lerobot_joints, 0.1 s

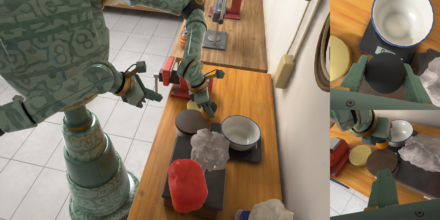R joints 62 3 -80 97 -142 59 -5, 361 217 319, 13 77 -62, 99 -16 1, 0. L joints 35 68 -60 112 67 -97 -47, 391 435 176, 25 37 -89, 83 -55 1, 53. Torso joints 598. Camera 881 -85 878, -59 37 -72, 53 85 1
{"right_j1.pos": 62.3, "right_j2.pos": 2.8, "right_j3.pos": -79.6, "right_j4.pos": 96.9, "right_j5.pos": -142.1, "right_j6.pos": 58.8, "right_j7.pos": -5.3, "right_grip.pos": 0, "left_j1.pos": 34.6, "left_j2.pos": 68.2, "left_j3.pos": -59.6, "left_j4.pos": 112.1, "left_j5.pos": 66.6, "left_j6.pos": -97.3, "left_j7.pos": -46.8, "left_grip.pos": 48, "t1.pos": 597.6}

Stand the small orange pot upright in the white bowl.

{"right_j1.pos": 62.3, "right_j2.pos": 2.8, "right_j3.pos": -79.6, "right_j4.pos": 96.9, "right_j5.pos": -142.0, "right_j6.pos": 58.8, "right_j7.pos": -5.3, "right_grip.pos": 0, "left_j1.pos": 35.6, "left_j2.pos": 69.3, "left_j3.pos": -58.5, "left_j4.pos": 103.1, "left_j5.pos": 63.4, "left_j6.pos": -83.0, "left_j7.pos": -68.9, "left_grip.pos": 44, "t1.pos": 597.6}
